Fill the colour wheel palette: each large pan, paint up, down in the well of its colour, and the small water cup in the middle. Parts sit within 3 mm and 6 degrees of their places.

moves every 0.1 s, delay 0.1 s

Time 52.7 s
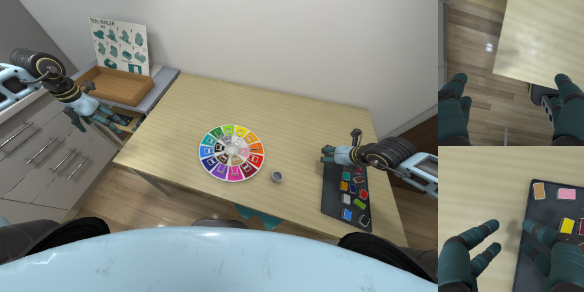C559 R614635318512591541596500472030t519477631i519523631m481523631r481478631e627557227 L394608337500600500600500495112t519566631i519434631m481434631r481566631e376551263

R551502480499536499500e499501492
R550503480499537499500
R550505480500537499500
R549506480500537499500
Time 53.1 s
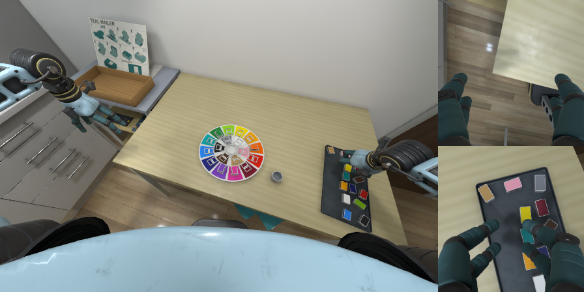C559 R631636312527591532576500434030t519477631i519523631m481523631r481478631e627558224 L394608337500600500600500495112t519566631i519434631m481434631r481566631e376551263

R544510482500535500500
R537513484500532500500
R524516489500526499500
R514515492500519499500
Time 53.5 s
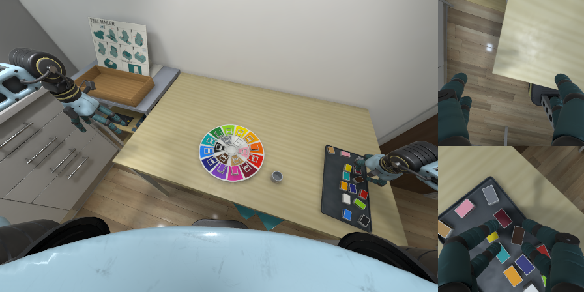C559 R646638306537591520546500411030t519477631i519523631m481523631r481478631e627558226 L394608337500600500600500495112t519566631i519434631m481434631r481566631e376551263

R505510496500511499500
hold
R500501499
hold
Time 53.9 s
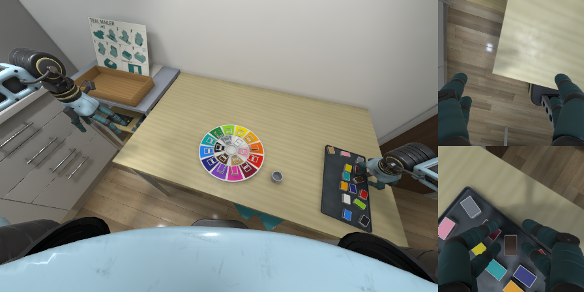C559 R651643303541591511526500403030t519477631i519523631m481523631r481478631e627557229 L394608337500600500600500495112t519566631i519434631m481434631r481566631e376551263

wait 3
R499499499
R498499499
hold
hold
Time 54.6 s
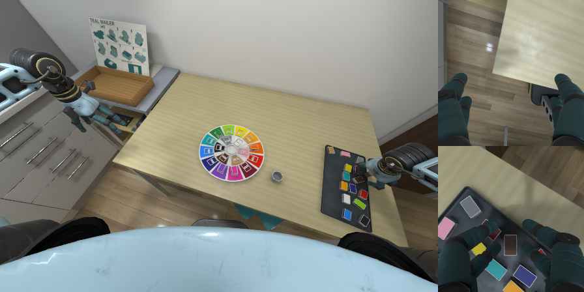C559 R651643303541590511526500403030t519477631i519523631m481523631r481478631e627557230 L394608337500600500600500495112t519566631i519434631m481434631r481566631e376551263

hold
R499506500
R499511500
R499514499
R499513499
